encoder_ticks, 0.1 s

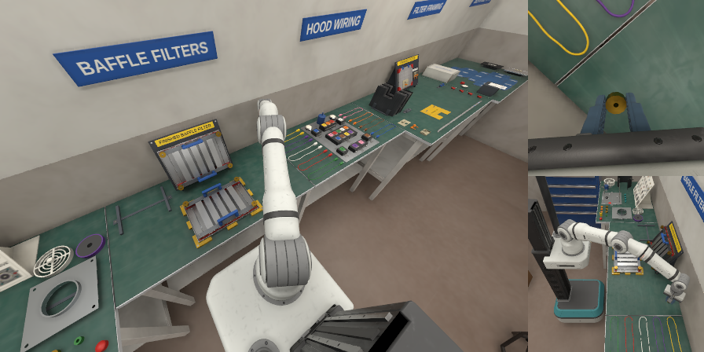R joints 30 71 41 0 68 -87, 705 -378 75, 0 1 -100, -83 55 0, 26. Torso joints 543. Base. Camera -12 107 769, 53 -36 -77, -56 -83 0
2395,2861,2513,2054,2820,1058,26,543,0,0,2048

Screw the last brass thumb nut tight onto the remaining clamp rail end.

2380,2765,2681,2053,2749,964,20,543,0,0,2048
